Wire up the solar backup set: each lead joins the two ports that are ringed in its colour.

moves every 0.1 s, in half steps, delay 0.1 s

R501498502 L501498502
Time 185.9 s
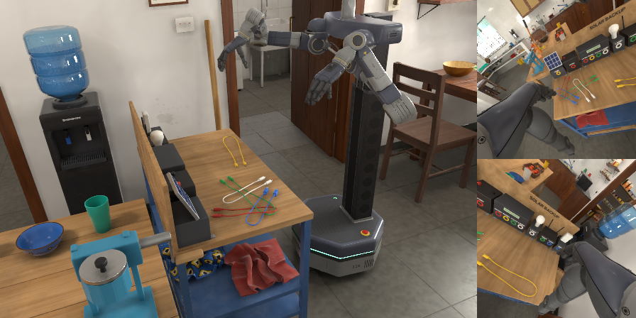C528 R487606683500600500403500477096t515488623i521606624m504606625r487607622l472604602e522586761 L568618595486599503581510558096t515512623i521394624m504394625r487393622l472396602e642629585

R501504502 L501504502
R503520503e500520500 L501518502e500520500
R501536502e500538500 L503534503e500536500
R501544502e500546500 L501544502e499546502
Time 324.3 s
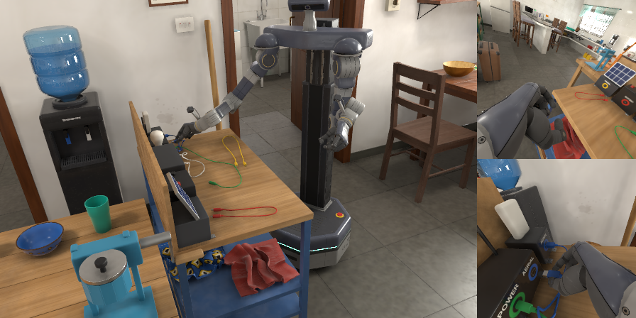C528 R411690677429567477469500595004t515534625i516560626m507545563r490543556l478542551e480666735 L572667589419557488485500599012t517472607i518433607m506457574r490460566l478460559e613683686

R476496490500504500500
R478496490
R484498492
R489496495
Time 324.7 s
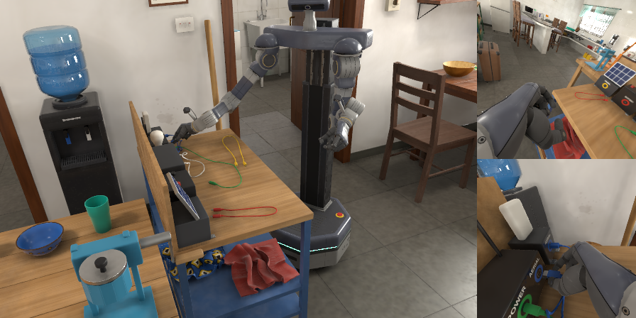C528 R407690675429567478471500596004t515534625i516560626m507545563r490543556l478542551e478664732 L572667589419557488485500599012t517472607i518433607m506457574r490460566l478460559e613683686

R492498498
R494502500
R495506503
R497506503
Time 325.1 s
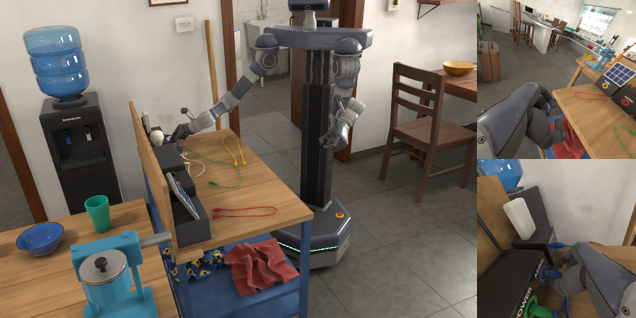C528 R405690674429567478471500596004t515534625i516560626m507545563r490543556l478542551e477663730 L572667589419557488485500599012t517472607i518433607m506457574r490460566l478460559e613683686

R495506503t503511496i502489496
R495506503t503513496i502487496
Rt504515495i503485495
R496498501t504517494i503484494
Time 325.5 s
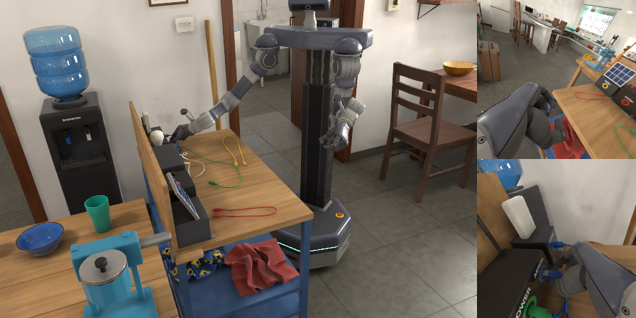C528 R404692675429567478471500596003t514534624i516560625m507545563r490543556l478542551e477663731 L572667589419557488485500599012t517472607i518433607m506457574r490460566l478460559e613683686

R496496499t504518494i503482493
R497494497t504519494i502481493
R495492495
R494492492t505518494
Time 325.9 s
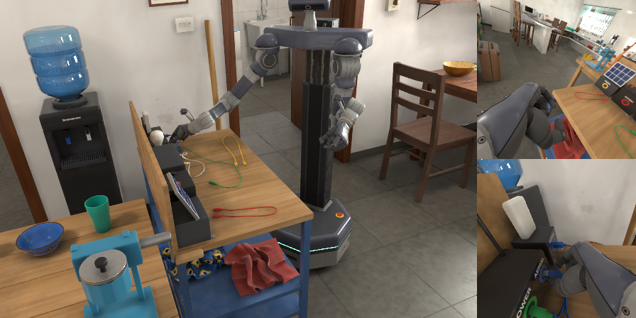C528 R404691674429567478471500596003t514535624i516560626m507545563r490543556l478542551e477663730 L572667589419557488485500599012t517472607i518433607m506457574r490460566l478460559e613683686

R493492494
hold
hold
R495498497
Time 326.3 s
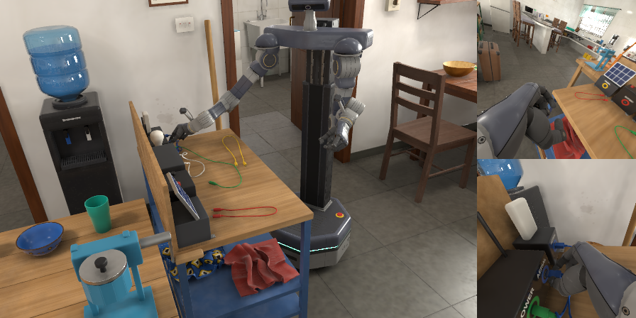C528 R404690674429567478471500596002t514535624i515560626m507545563r490543556l478542551e476662729 L572667589419557488485500599012t517472607i518433607m506457574r490460566l478460559e613683686

hold
R495498497499500502500t506521492i504476490
R493498494t507528488i506470485
R491496494t507528487i505468484
R488494491t504529487i500468484
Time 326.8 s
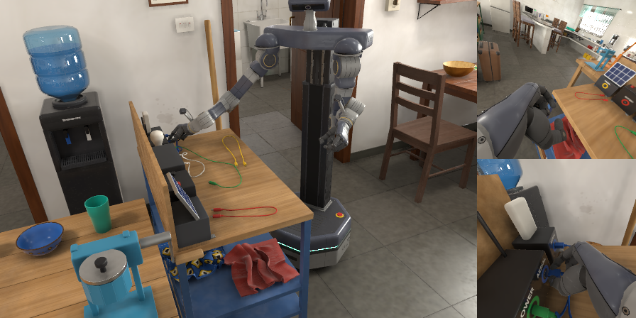C528 R404690674429567479472500596001t514537624i519560626m507545563r490543556l478542551e476662729 L572667589419557488485500599012t517472607i518433607m506457574r490460566l478460559e613683686

R486498490
R486500492
R484498492
R482498491
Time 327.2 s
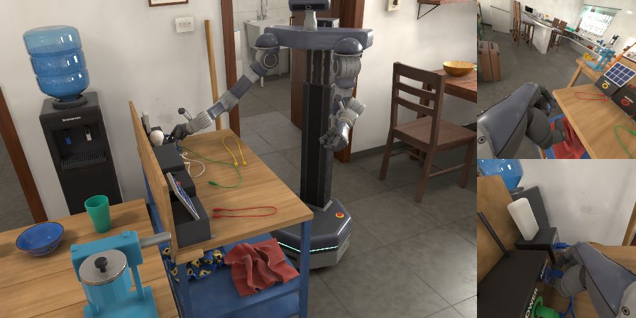C528 R402690673429567479472500596001t511537623i516561626m507545563r490543556l478542551e476661728 L572667589419557488485500599012t517472607i518433607m506457574r490460566l478460559e613683686

R480500489
R480500489
hold
R486500492
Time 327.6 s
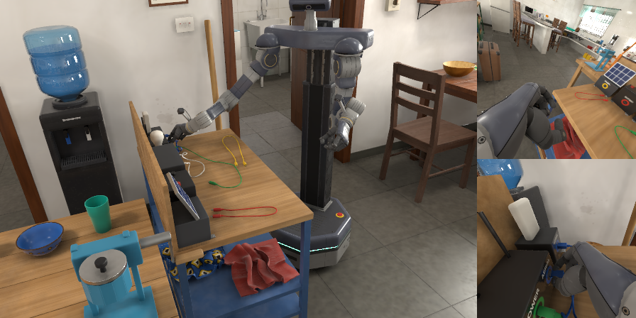C528 R402690673429567480472500596000t509538623i516561626m507545563r490543556l478542551e475661727 L572667589419557488485500599012t517472607i518433607m506457574r490460566l478460559e613683686

R489502495
R494502498
R498502501e497498510
hold
